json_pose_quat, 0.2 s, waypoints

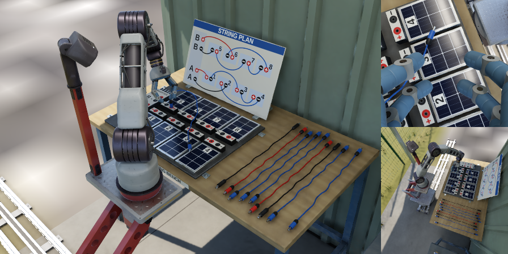R 623 287 257, -16 -48 -87, -95 33 -1, 43, tips 18 -29 147, 18 30 147, -18 23 146, -18 -23 146. Camera -415 -1007 1267, 55 60 -58, 71 -70 -6
{"arm": {"position": [0.623, 0.287, 0.257], "rotation": [0.209, 0.560, -0.787, 0.154], "gripper": 0.043, "thumb": [0.018, -0.029, 0.147], "index": [0.018, 0.030, 0.147], "middle": [-0.018, 0.023, 0.146], "ring": [-0.018, -0.023, 0.146]}}

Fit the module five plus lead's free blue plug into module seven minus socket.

{"arm": {"position": [0.645, 0.252, 0.197], "rotation": [0.297, 0.479, -0.809, 0.165], "middle": [-0.018, 0.023, 0.145], "ring": [-0.018, -0.023, 0.147]}}
